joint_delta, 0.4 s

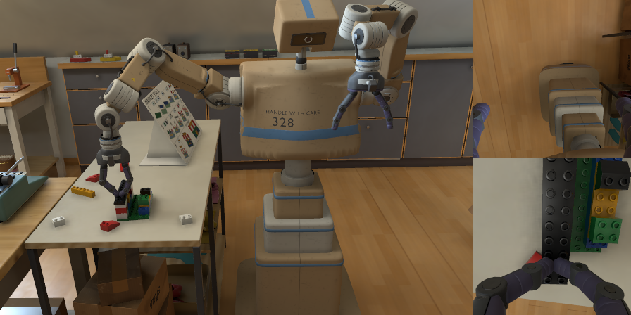R joints -31 134 1 82 -52 40 14, 372 -573 89, 0 0 -100, -12 99 0, 0, tips 0 -6 144, 0 8 146. L joints 155 -1 -128 77 -73 67 -114, 387 129 293, 0 0 -100, 0 -100 0, 126, tips 0 75 146, 0 -74 147. Torso joints 374. Base. Camera 1529 -171 666, -93 -4 -38, -3 100 -3

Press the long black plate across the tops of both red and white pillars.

R482491506499512488505500t500521488i500469480 L499495495494501504497500 B500500500
